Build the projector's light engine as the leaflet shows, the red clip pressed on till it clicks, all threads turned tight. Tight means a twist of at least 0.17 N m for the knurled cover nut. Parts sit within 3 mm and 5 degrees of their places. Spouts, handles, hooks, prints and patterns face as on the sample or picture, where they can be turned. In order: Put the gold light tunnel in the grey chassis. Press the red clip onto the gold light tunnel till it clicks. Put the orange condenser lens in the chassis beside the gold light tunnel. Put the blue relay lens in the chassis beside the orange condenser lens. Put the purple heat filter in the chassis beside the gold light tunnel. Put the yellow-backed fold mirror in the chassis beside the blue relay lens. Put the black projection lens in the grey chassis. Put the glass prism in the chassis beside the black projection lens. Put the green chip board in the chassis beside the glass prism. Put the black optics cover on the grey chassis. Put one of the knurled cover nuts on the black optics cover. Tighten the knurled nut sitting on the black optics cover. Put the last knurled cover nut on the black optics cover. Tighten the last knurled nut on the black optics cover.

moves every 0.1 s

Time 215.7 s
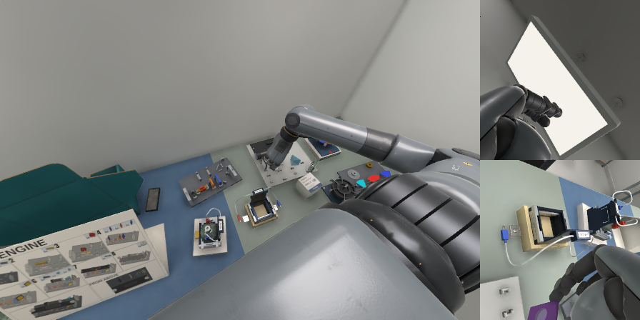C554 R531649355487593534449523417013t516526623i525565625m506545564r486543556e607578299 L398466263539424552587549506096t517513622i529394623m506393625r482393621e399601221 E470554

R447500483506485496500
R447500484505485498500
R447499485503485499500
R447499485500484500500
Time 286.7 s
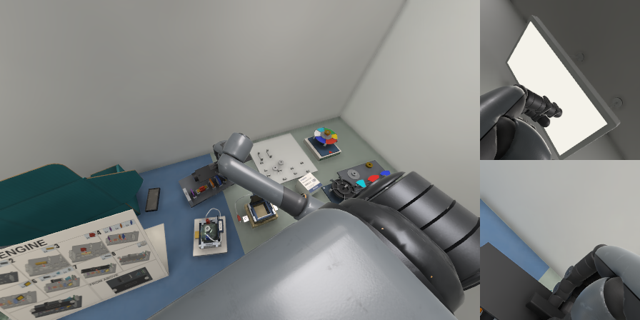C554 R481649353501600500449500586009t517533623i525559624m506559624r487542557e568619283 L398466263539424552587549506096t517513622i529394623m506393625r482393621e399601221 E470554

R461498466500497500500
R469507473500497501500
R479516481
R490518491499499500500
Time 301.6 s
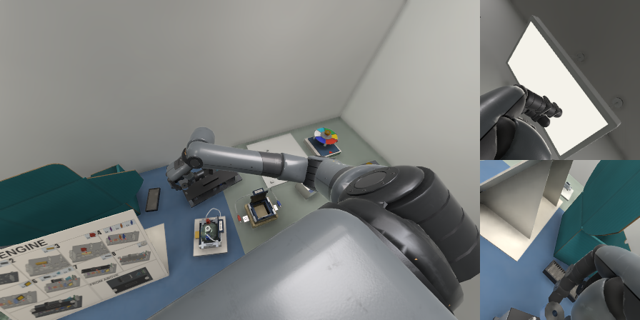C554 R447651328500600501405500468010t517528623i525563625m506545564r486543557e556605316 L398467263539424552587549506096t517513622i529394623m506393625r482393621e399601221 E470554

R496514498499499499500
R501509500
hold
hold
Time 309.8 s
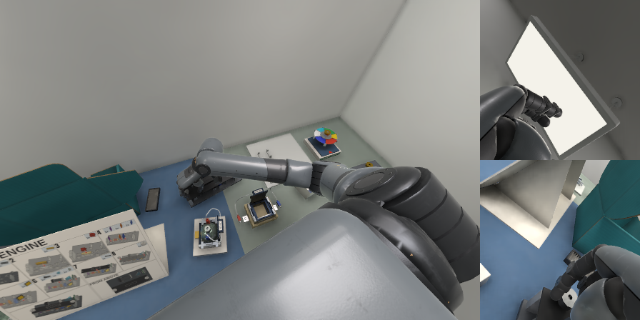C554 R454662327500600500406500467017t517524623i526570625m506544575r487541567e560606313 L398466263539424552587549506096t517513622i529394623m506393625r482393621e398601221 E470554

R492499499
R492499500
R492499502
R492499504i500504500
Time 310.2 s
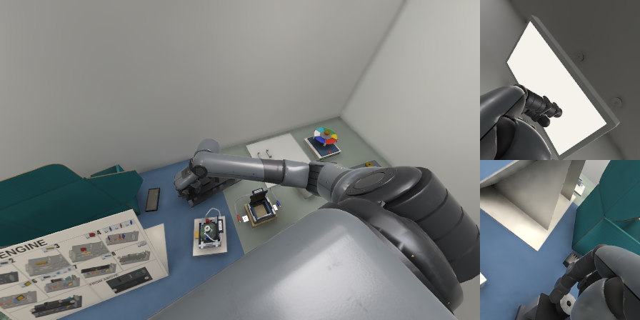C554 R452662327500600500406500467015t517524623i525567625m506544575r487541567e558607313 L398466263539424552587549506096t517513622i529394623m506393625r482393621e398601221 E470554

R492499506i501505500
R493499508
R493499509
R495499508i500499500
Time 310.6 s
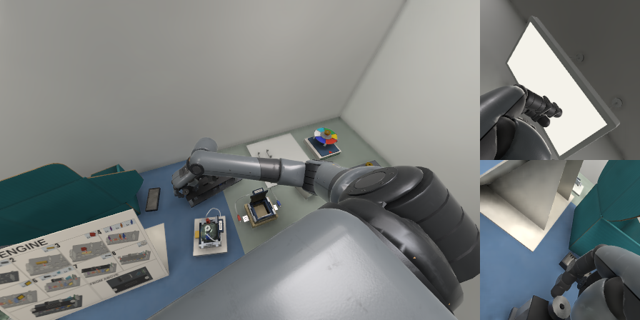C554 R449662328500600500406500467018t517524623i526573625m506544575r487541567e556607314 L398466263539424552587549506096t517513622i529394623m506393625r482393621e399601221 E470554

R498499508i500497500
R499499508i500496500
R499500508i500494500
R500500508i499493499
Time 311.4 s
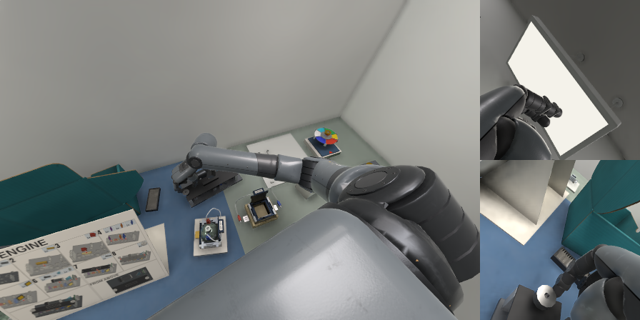C554 R449662333499600500406499467019t517524623i526575626m506544575r487541567e555605315 L398467263539424552587549506096t517513622i529394623m506393625r482393621e399601221 E470554

R506500505i499488498 L502499499
R507501503i499487498
R508501502
R509500500i499489497
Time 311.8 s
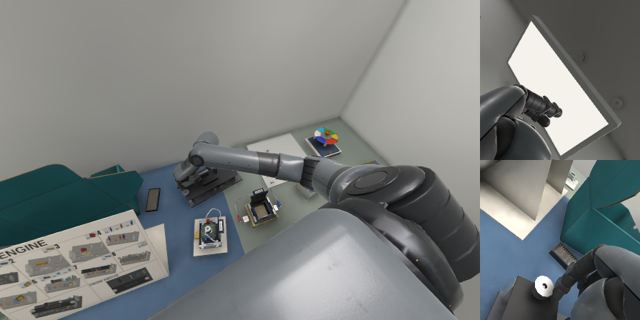C554 R450662335499600500405499468016t517524623i525568625m506544575r487541567e556605315 L398467263539424552587549506096t517513622i529394623m506393625r482393621e399601220 E470554

R508499499
R507500499i500498499
R505500499i501505501
R504500498i501508502
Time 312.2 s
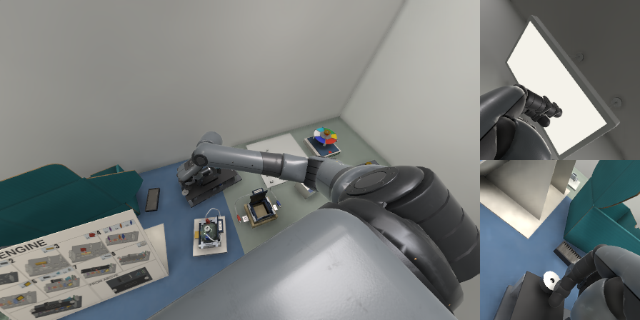C554 R453662335500600500406500467012t517524623i525561623m506544575r487541567e558605315 L398466263539424552587549506096t517513622i529394623m506393625r482393621e398601221 E470554

R504500497i501507502
R505500496i501506501
R505500495
R503501494t500499500i501505501
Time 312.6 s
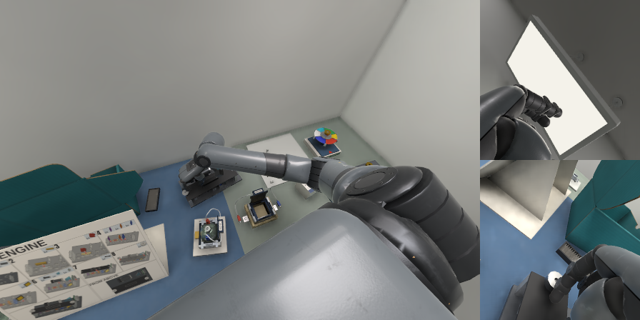C554 R455662334499600500406499467014t517525623i525567624m506544575r487541567e560605314 L398466263539424552587549506096t517513622i529394623m506393625r482393621e399601221 E470554

R502501493i501505501
R502501493i501506501
R501501493
R500501492t500498501
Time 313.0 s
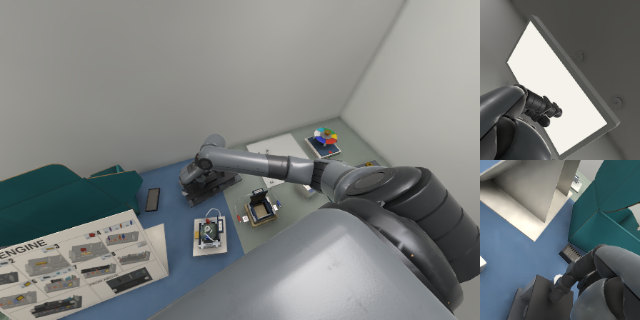C554 R456662332499600500406499467015t517524623i525567624m506544575r487541567e561605313 L398466263539424552587549506096t517513622i529394623m506393625r482393621e398601221 E470554

R498501492t500499500i501506501
R497501493i501507502
R497501493t500501500
R496501494
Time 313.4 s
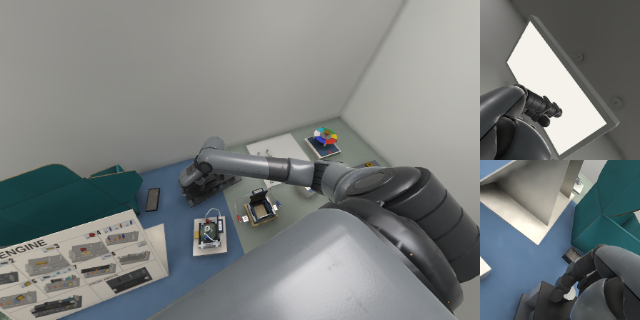C554 R456662329500600500406500467017t517523623i526569625m506544575r487541567e562606313 L398466263539424552587549506096t517513622i529394623m506393625r482393621e398601221 E470554

R494501496
R493501497
R493500497
R493500498
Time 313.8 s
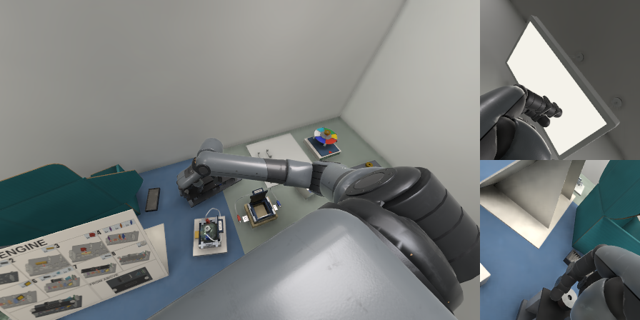C554 R454662328500600500406500467017t517524624i526570626m506544575r487541567e560607312 L398466263539424552587549506096t517513622i529394623m506393625r482393621e398601221 E470554

R493500499i500503500
R493500501
R493500502i500502499
R493499503
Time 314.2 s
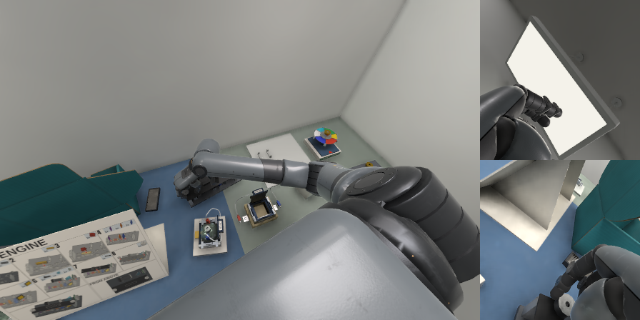C554 R451662327500600500406500467018t517524624i526572626m506544575r487541567e558607313 L398466263539424552587549506096t517513622i529394623m506393625r482393621e398601221 E470554

R494499505
R494499506i500501500
R495500506i500499500
R497500507i500497500
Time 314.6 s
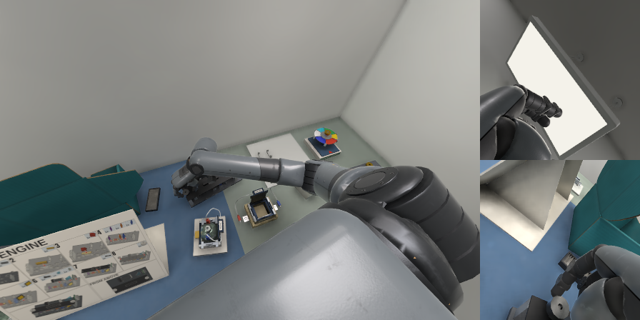C554 R449662328500600500406500467019t517524624i526574625m506544575r487541567e556607314 L398466263539424552587549506096t517513622i529394623m506393625r482393621e399601221 E470554

R499500507i500496500 L501500501
R499500508i500495500
R499500508i499493499
R500500509i499492499
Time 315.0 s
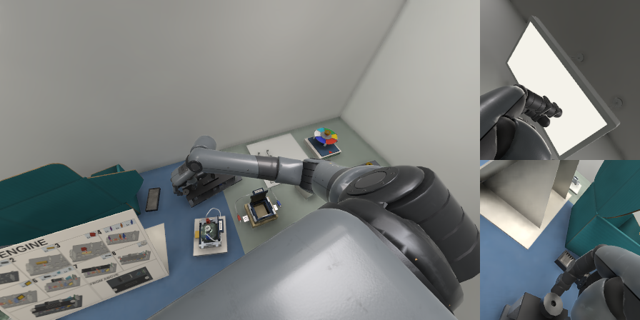C554 R448662331499600500406499467019t517524624i526574626m506544575r487541567e555606315 L398466263539424552587549506096t517513622i529394623m506393625r482393621e399601221 E470554

R502500509i499491499
R503501508i499490499
R505501507i499489498
R506501506
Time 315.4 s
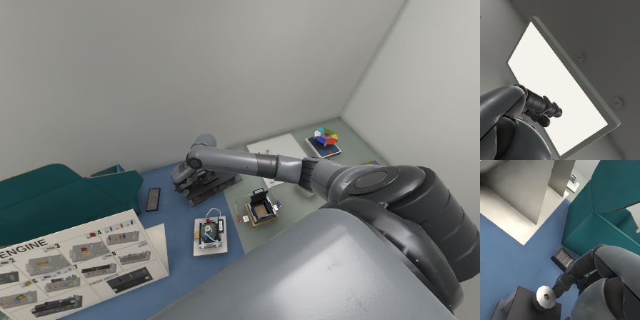C554 R448662333499600500406499467019t517524624i526574626m506544575r487541567e554606315 L398467263539424552587549506096t517513622i529394623m506393625r482393621e399601221 E470554

R507501506i499488497
R508501505i499488497
R508501502i499489497 L502499499
R508500500
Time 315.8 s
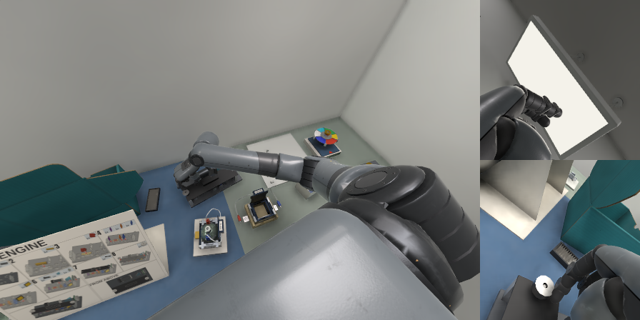C554 R450662335499600500405499467015t517524624i525565624m506544575r487541567e555605315 L398466263539424552587549506096t517513622i529394623m506393625r482393621e399601221 E470554

R508500499
R507500499i500499500
R505500499i500502501
R505500499i501506502
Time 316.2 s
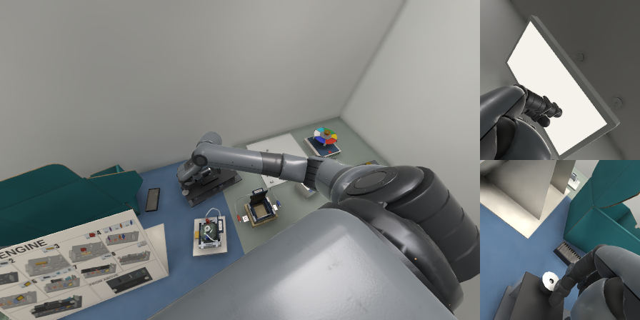C554 R453662335500600500406500467013t517524624i525562623m506544575r487541567e558605315 L398466263539424552587549506096t517513622i529394623m506393625r482393621e399601221 E470554

R505500498i501507502
R505500497
R505500495i501505501
R504501494
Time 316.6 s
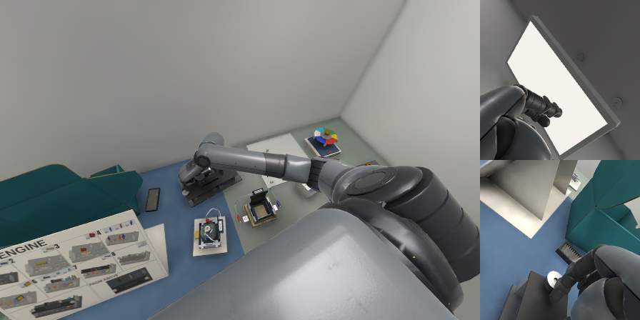C554 R455662334499600500406499467014t517525624i525566624m506544575r487541567e560605314 L398466263539424552587549506096t517513622i529394623m506393625r482393621e399601221 E470554

R502501493t500498500i501505501
R502501493t500497500
R501501492i501506501
R500501492t500497500
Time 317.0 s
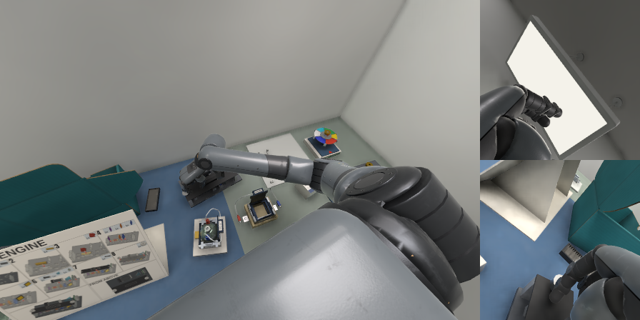C554 R456662332499600500406499467015t517524623i525567625m506544575r487541567e561605313 L398466263539424552587549506096t517513622i529394623m506393625r482393621e398601221 E470554

R499501493t500499500i501507501
R498501493
R497501493t500501500
R495501494i501507501
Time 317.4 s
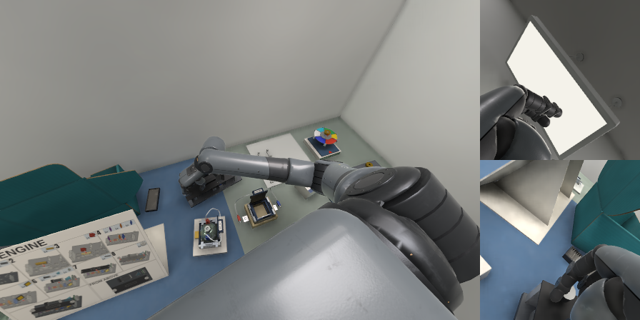C554 R456662329500600500406500467017t517523623i525568625m506544575r487541567e562606313 L398466263539424552587549506096t517513622i529394623m506393625r482393621e398601221 E470554

R494501495
R494500496
R493500497
R492500498
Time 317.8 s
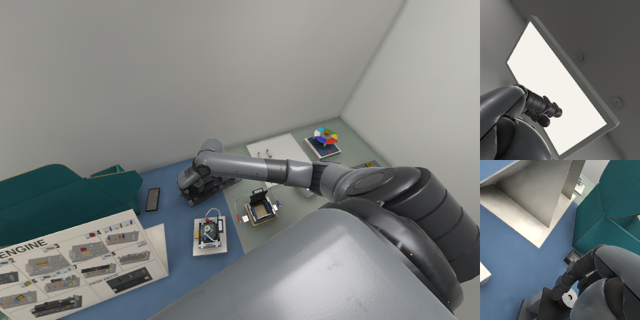C554 R454662328500600500406500467018t517523623i526571625m506544575r487541567e560607312 L398466263539424552587549506096t517513622i529394623m506393625r482393621e398601221 E470554

R493500500
R494500501i500503500
R493500501i500502500
R493500503i500501500
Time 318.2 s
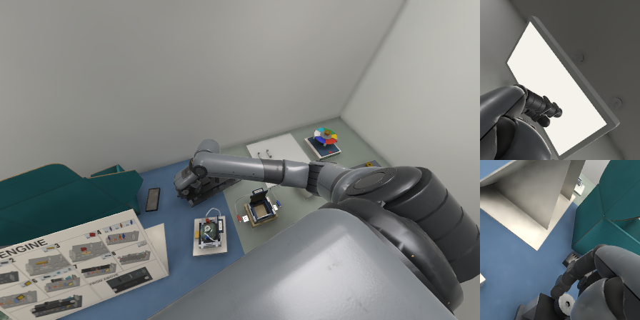C554 R452663327500600500406500467018t517523623i526572625m506544575r487541567e558607313 L398466263539424552587549506096t517513622i529394623m506393625r482393621e398601221 E470554

R494499505
R495499505i500499500
R496500506i500498500
R497500507i500497500
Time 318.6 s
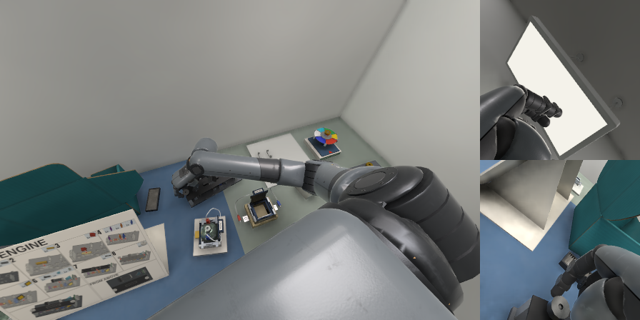C554 R449662328500600500406500467019t517523623i526573625m506544575r487541567e556607314 L398466263539424552587549506096t517513622i529394623m506393625r482393621e399601221 E470554

R498500507i500496500
R499500508i500495499 L501500502
R499500508i499493499
R500500509i499492499
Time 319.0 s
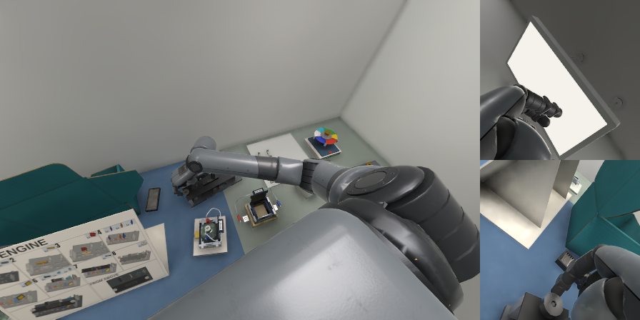C554 R448662330500600500406499467020t517523623i526574626m506544575r487541567e555606315 L398466263539424552587549506096t517513622i529394623m506393625r482393621e399601221 E470554

R502500509i499491499
R504500508i499490498
R505500508
R506501507i499488497
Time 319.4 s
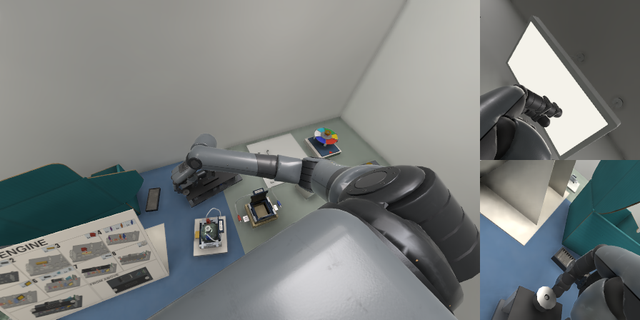C554 R448662333499600500406499467020t517523623i526574626m506544575r487541567e554606315 L398467263539424552587549506096t517513622i529394623m506393625r482393621e399601221 E470554

R507501506i499488497
R508500504i499488497
R508500502i499490498 L502499498
R507500500
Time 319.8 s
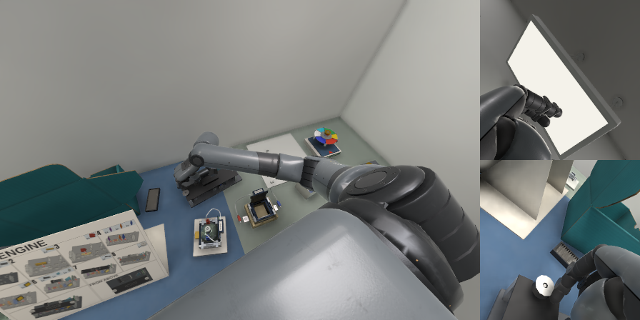C554 R450662335499600500405500467015t517523623i525565624m506544575r487541567e555605315 L398466263539424552587549506096t517513622i529394623m506393625r482393621e399601221 E470554

R507500499i500497500
R506500499i500501500
R505500500i500505501
R505500499i501507502
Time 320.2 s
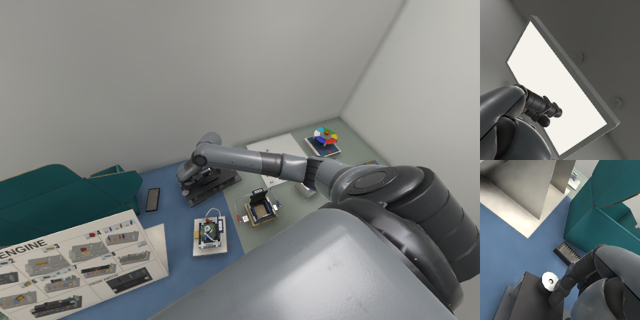C554 R452662335500600500406500467013t517523623i525562623m506544575r487541567e557605315 L398466263539424552587549506096t517513622i529394623m506393625r482393621e399601221 E470554

R505500497
R505500496i501505501 L500500500
R505500495i501505501
R504501494
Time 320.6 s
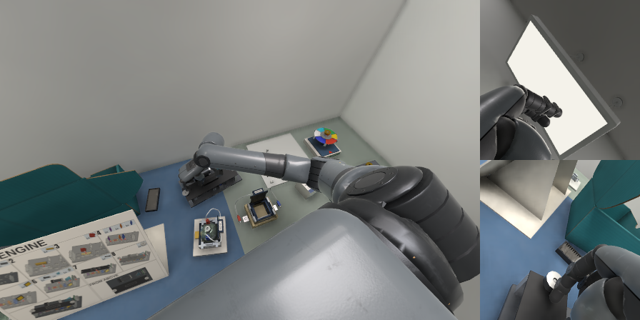C554 R455662334499600500406499467014t517525623i525567625m506544575r487541567e560605314 L398466263539424552587549506096t517513622i529394623m506393625r482393621e399601221 E470554

R503501493i501505501
R503501492t500497501
R502501492i501506501
R500502492
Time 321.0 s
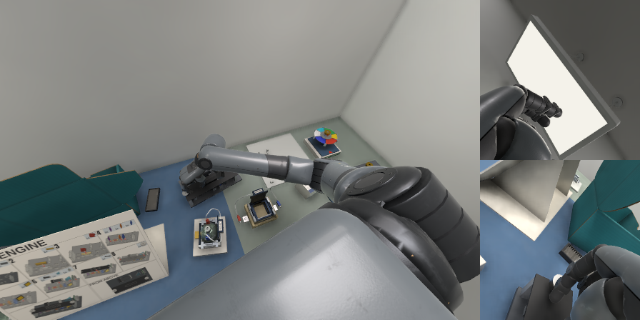C554 R456662332499600500405499467015t517524624i525567625m506544575r487541567e561605313 L398466263539424552587549506096t517513622i529394623m506393625r482393621e398601221 E470554

R499502492
R498502492i501507501
R498501493t500501500
Ri501508501
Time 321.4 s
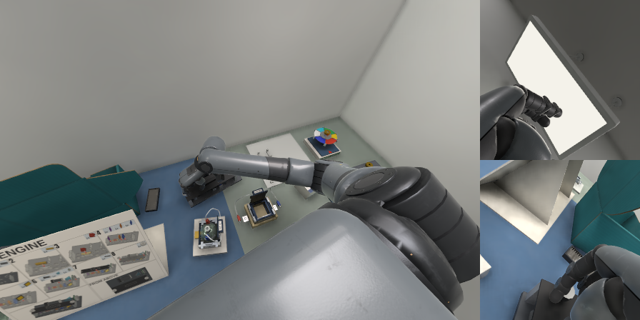C554 R456662329499600500406499467017t517523624i525568625m506544575r487541567e562606313 L398466263539424552587549506096t517513622i529394623m506393625r482393621e398601221 E470554

hold
hold
hold
R501500498
R503501495500499500500
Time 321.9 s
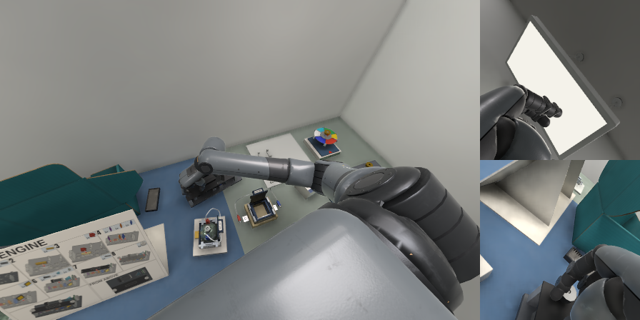C554 R456662329499600500406499467018t517524624i526572625m506544575r487541567e562606312 L398466263539424552587549506096t517513622i529394623m506393625r482393621e398601221 E470554

R500501493500493500500i500502500
R495500491500488500500i500497499
R489499494500486500500i500495499
R485500498500485499500
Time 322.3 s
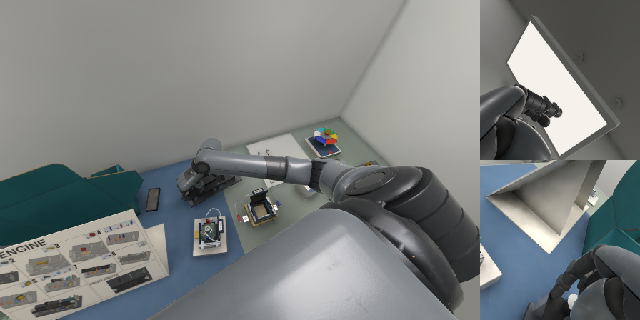C554 R455663326499600500410499456018t517524624i526573625m506544575r487541567e559605315 L398466263539424552587549506096t517513622i529394623m506393625r482393621e398601221 E470554

R484500502500485499500
R485500505500485500500
R486500505500485500500
R488501504500486500500
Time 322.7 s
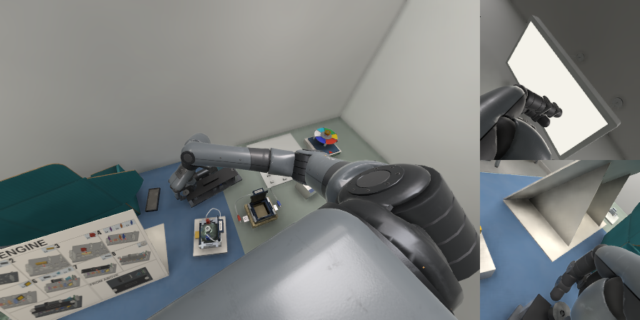C554 R449663327500600500423500437017t517524624i526570625m506544575r487541567e548602319 L398466263539424552587549506096t517513622i529394623m506393625r482393621e399601221 E470554

R494501502500491500500
R499500501
hold
hold
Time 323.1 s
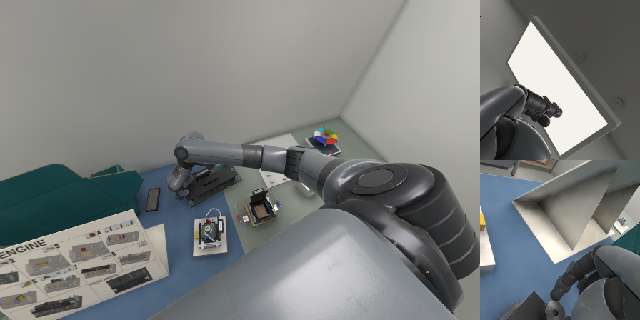C554 R446663328500600500430500428017t517524624i526570625m506544575r487541567e544601321 L398466263539424552587549506096t517513622i529394623m506393625r482393621e399601221 E470554

R500500500
Rt500504499i500498500
R499500500500501500500t500506499i500496500
R499500500
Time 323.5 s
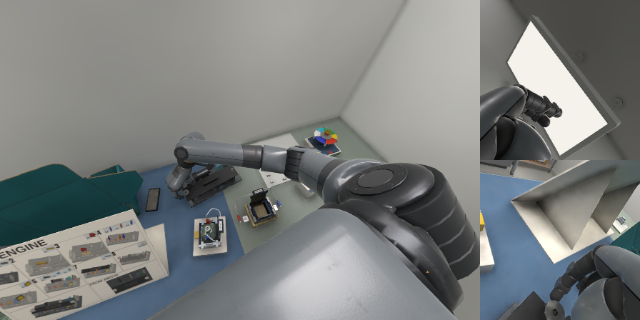C554 R446663328500600500430500429012t517527623i525567625m506544575r487541567e544601321 L398466263539424552587549506096t517513622i529394623m506393625r482393621e399601221 E470554

R499500500t500504500i500496500
Rt500498500i500496500
Rt500499500i500500501
Rt501511497i499490497m500500498r500500499
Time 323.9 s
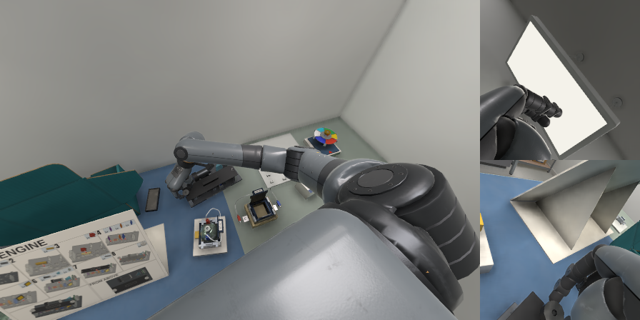C554 R446663328500600500429500429012t517526624i525565625m506544575r487541567e543601321 L398466263539424552587549506096t517513622i529394623m506393625r482393621e398601221 E470554

R500500500500501500500t502522493i499481492m500500497r500500497
R500500500500508500500t501517495i499485494
R500500501500515500500t502517495i499485494m500500497r500500497
R501499501500518501500t503519495i499484495m500500497r500500497
